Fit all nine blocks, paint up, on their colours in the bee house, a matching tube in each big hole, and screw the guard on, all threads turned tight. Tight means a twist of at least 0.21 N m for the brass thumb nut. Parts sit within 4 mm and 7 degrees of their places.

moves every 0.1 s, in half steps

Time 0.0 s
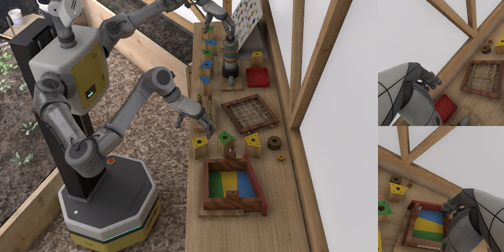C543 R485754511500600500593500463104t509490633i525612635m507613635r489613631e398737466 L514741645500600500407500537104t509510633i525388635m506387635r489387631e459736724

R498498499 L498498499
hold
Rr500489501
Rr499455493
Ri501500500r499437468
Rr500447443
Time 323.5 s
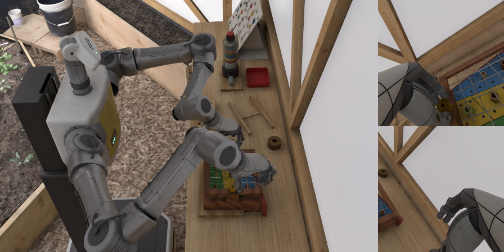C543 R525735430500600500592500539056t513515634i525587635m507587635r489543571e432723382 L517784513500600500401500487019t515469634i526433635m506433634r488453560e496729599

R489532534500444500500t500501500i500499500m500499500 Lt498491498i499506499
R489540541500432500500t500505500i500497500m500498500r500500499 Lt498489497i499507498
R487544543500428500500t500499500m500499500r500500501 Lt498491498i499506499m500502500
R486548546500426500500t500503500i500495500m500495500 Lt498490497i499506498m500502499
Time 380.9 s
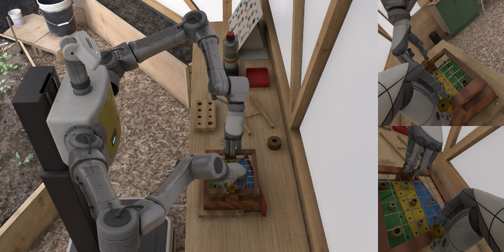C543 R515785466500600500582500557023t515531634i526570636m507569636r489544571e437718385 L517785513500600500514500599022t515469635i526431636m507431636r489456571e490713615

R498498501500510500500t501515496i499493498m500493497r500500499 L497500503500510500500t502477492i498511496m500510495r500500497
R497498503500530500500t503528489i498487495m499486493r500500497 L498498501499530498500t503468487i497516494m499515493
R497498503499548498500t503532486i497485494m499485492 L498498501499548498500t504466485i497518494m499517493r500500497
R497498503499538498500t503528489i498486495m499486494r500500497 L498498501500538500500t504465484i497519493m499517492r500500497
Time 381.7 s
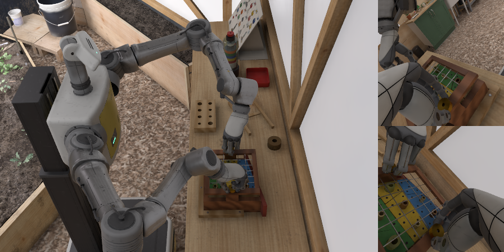C543 R515785465500600500594500533017t516533634i527568635m506565634r489544565e438721385 L518785513500600500541500591017t516466634i526431635m506434634r489456564e493720612

R497496505500506500500t502524492i497489497m500492497r500501497 L495498504500504500500t501475491i498515495m501509496r500499497
R497496505500528500500t502522492m500493497r500501497e519502509 L494498502500526500500t501477492i498514496m500508497r500499497e509514473
R495498505500548500500t502522492i497489496 L494498502500548500500t501479493m500507497
R497498505500540500500t502521493i497490496r500501498 L494498502500540500500t500480493i498513496m500506497r500499499
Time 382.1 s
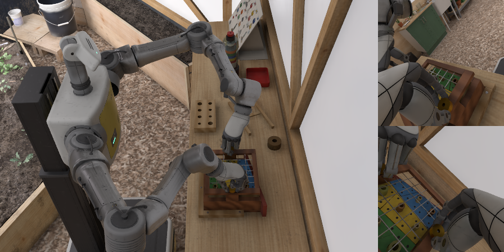C543 R515785465500600500598500522018t516533634i527568635m507566635r489545562e441721386 L518785512500600500551500586017t516466634i526431635m506435634r489455561e494723608

Rt501520493 Lt500481494m500505498
Rt502523492i497490497m500490496r500502499 Lt500482494m500504498
Rt502525491m499489495 Lt500480493i498515495m500505498
R498496501t501519493i498491497m500491496 L495498504500506500500t500479493
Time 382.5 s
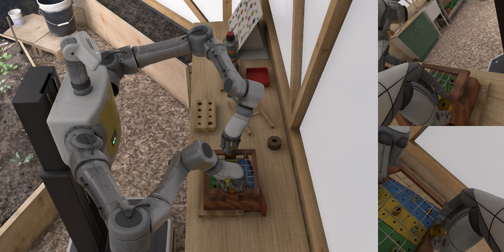C543 R515785466500600500600500510018t516533634i527567635m507567635r489547560e442722387 L518785512500600500561500579017t516466634i526430636m506435634r489454560e494724606

R499494502t500506498i499497499m500497499r500499500 L495498504502530499500t500478492i498515495
Rt500499500i500500499m501500500 L495498504502550499500t500477492i498516495e510514447
Ri500501500m500501500 L495498504501540502500t500478492m501506497
Rt500500499i500501500 Lt500478492
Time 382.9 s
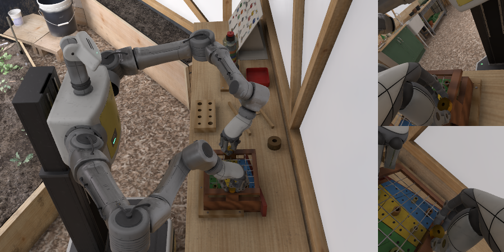C543 R515785466500600500600500509021t515531634i527569635m507568635r489546560e443722387 L518785512500600500577500563017t516466634i526430636m505435634r489454560e496726600

Rt500500499i500501500m500501500 Lt500478492
Rt500498500i500503500m500503500 Lt500478492
R497496503t499497500i500504500m500504500 Lt500478492
Ri500503500 Lt499478492
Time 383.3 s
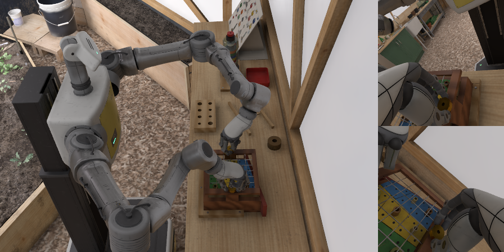C543 R515784466500600500600500509026t515529633i527572635m507571635r489546560e443722387 L518785512499600500578501563017t516466633i526430636m505435634r489454560e496726600

R497496503i499501500m500503500r500498505 Lt499478492
Rr500499506 Lt499478492i497516494
Ri499501500r500500507 Lt499478492
Rt500500501r500499506 Lt499478492
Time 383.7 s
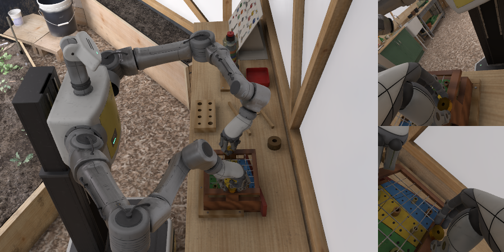C543 R515784466500600500600500509030t515528633i526573635m507574635r489545566e443721387 L518785512499600500578501563017t516466633i526430635m505435634r489454560e496726600

Rr500499505 Lt499477492
Lt499476491i497517494m501507497
R494498502t500502500i499498500m500497500 Lt499488497i499509498m501503499
R494500502498502501500t501505500i499494500m500495500 L492494502t500501500i501500500m500501500
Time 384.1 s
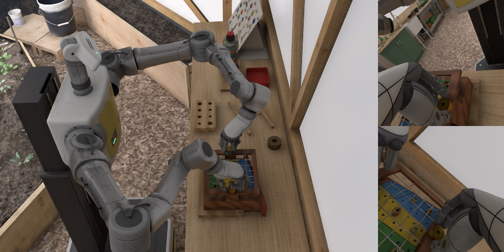C543 R514784466500600500600500509029t515528634i526574635m507573635r489544571e442721387 L518785512500600500578501563017t516466634i526430635m505435634r489454560e496726600

R496500501498504501500t501505500i500497500 Li500499500m500499500
R497500503500506500500t501504500i500502500m500495500 L493494504
R496498501499506498500t501504500m500496500 Lt500499500i499499500m500499500
R496498501499506498500t500507498i499496499m500497499 Lt500500499i500499500m500499500
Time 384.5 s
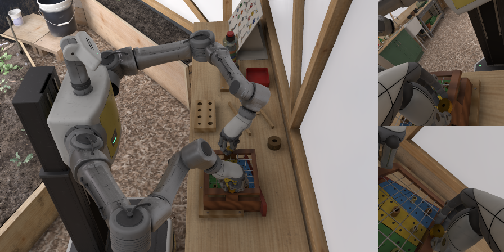C543 R514785466500600500600500506022t516533634i526573635m507569636r489544571e443722387 L517784513499600500579501562022t515469634i526429636m505433635r489454560e496726600

R497498503500518500500t502521492i499487497m499490495r500500497 Lt500503500i500496500m500496500
R499498502500542500500t504534484i498481494m499483491 L497498503t500502499i500497500m500496499
R499496504500546500500t503532486r500500497 Lt500502500m500496499
R499496504t504535484i497481494m499483492r500500497 Lr500501502
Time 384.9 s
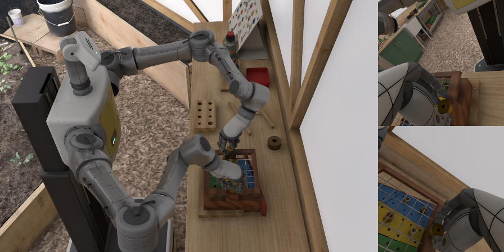C543 R514785465500600500599500483017t516536633i527570635m507567634r489544568e448723390 L517784513499600500579500562028t515471633i526426636m505429634r489454560e496726600

R497496505498508501500t504535484r500500497 Lm501498501r500501506
Rt503533485i496483495m499484493r500500497 Lr500503507
Rt503530487i496484495m500487494r500501497 Lm501499501r500502507
Rt502527489i496485495m501488495r500501497 Lr500501505
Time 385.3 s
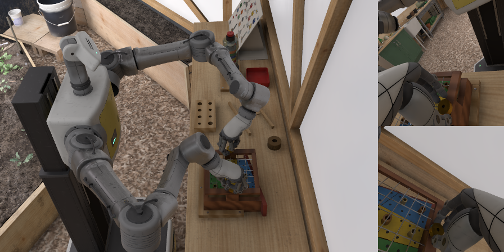C543 R514785465500600500598500480016t516536633i526571635m505566634r489544564e449723391 L517784513499600500579500562030t515472634i526426636m506427635r489457568e496726600

R499498504500516500500t502524490i497486495m501490495r500501497
R500498506500542500500t501523491i497487496m501490496e541500526 Lr500500502
R498496507500546500500t501522491m500491496r500501498
R498496507500528500500t501522491
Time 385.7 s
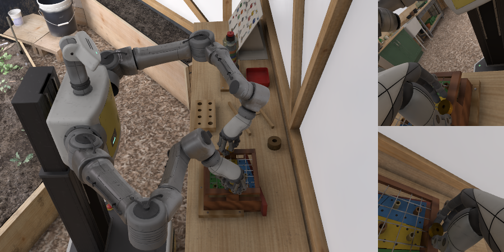C543 R514785465500600500592500460017t516535633i526570635m507567634r489545561e454723394 L517784513500600500579500562030t515472634i526426636m506426635r489457571e496726600

Rt501522492r500501499
Rt501522492
Rt501523491i497485495
R498496507500516500500t501523491
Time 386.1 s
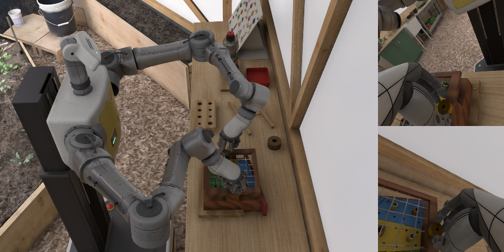C543 R514785465500600500590500457016t516536633i526571635m507565634r489546560e455723395 L517784512499600500579500562030t515472634i526426636m506426635r489457571e496726600

R497496505500542500500t501523491
R497496505498546501500t501523491i497484495
R497496505498528501500t501524491m500494498
Rt501523491m500496499
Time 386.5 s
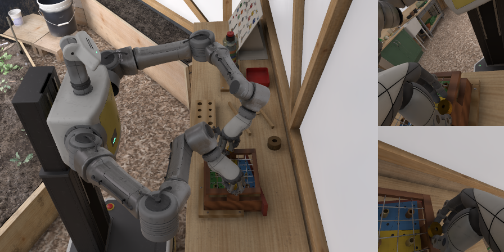C543 R514785465500600500578500437015t516536633i527572635m507562633r489546560e460724399 L517784513499600500579500562030t515472634i526426636m506426635r489457571e496726600

Rt501523491i496483494
Rt501521492m500499500
Rt500511497i498491498
R500496506t500499500i501500500m500499500 Lt500500501
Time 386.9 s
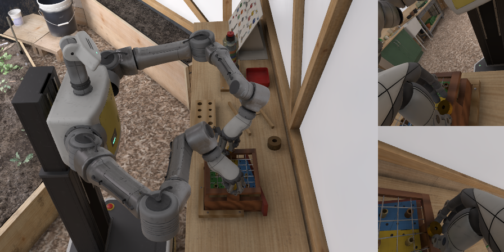C543 R514785465500600499577500436014t516537633i526573636m507562633r489546560e461724400 L517784513499600500579500562030t515473634i526426636m506426635r489457571e496726600

Ri501500500m500500499
Ri501500500m500501500
Rt500500499i500500499m500501500
Rt500499500i500501500m500501500
Rt499495500i500504500m500506500r500500501
Rt499492501i499504500m500510501r500498505
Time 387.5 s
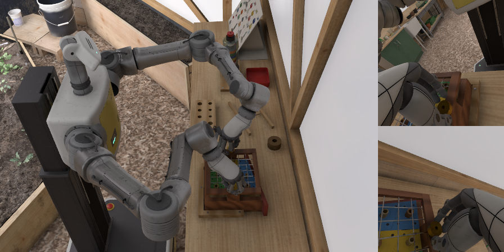C543 R514784466500600499577500436021t516534633i527576636m507565633r489546560e461724400 L517784513499600500579500562030t515473635i526426636m506426635r489457571e496726600

Rm500512502r500499506
Ri499500500m500507502r500499506
Ri499498500m500502501r500499506
R501498502i500496500
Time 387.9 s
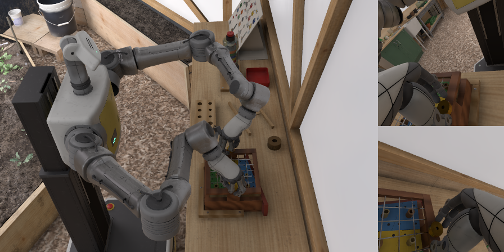C543 R514784466500600500577500436034t515527634i526578636m507576635r489544568e461724400 L517784513499600500579500562030t515473635i526426636m506426635r489457571e496726600

Rm500499500r500499503
R501496504i500498500
R501496504r500500501
hold
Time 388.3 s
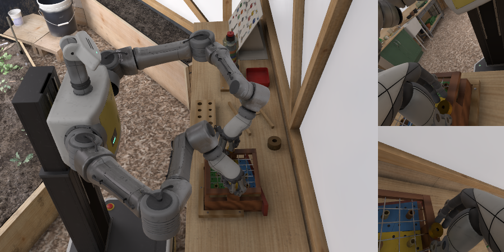C543 R514784466500600500577500436032t515527634i526575636m507575635r489543571e461724400 L517784513499600500579500562030t515473635i526426636m506426635r489457571e496726600

R499498502500484500500
R499498502500452500500
R498498501500428500500e444496456
R496496501502420499500
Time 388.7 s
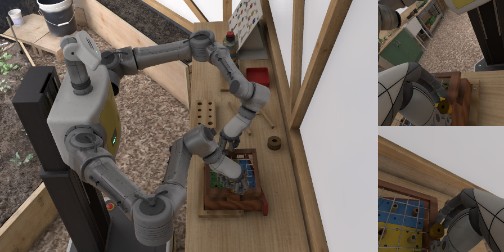C543 R515784466499600499592500461032t515527634i526575636m507575635r489544571e455724395 L517784513499600500579500562030t515473635i526426636m506426635r489457571e496726600

R496496501502420499500
R498498501502420499500 Lt500500499
R498500501502420499500e441486467
R499500502502420499500
